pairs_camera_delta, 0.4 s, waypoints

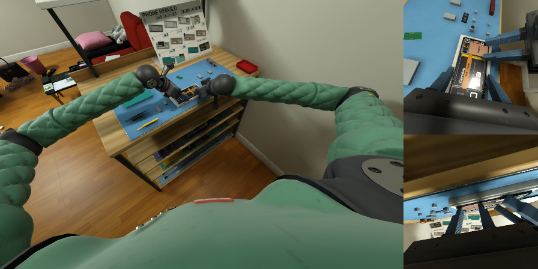R -16 -231 714, -49 -18 85, -79 51 -34, 34. L -99 -213 703, 53 6 85, 62 65 -43, 75. Base. Camera 507, 0 -55 -83

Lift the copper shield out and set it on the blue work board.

R: position x=+0 y=-1 z=-2 rotation rx=-0.4 ry=+0.2 rz=-0.1 grip=-2 | L: position x=+1 y=+4 z=+7 rotation rx=+0.0 ry=-0.2 rz=+0.3 grip=-6 | base forward=+0 left=+0 turn_left=+0.0
